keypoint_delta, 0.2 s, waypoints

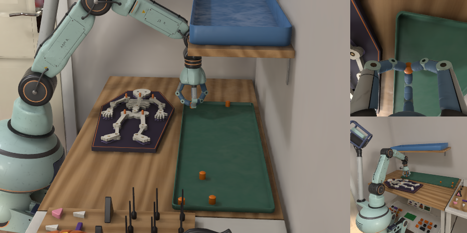R 67 712 1809, 1 100 -1, 91 -1 -42, 13, tips 0 -15 132, 12 7 132, -13 7 131. Base. Camera 745, 0 38 92, 100 -1 0

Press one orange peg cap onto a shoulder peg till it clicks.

R456493525510500496487500507t500505497i492496495m507496495
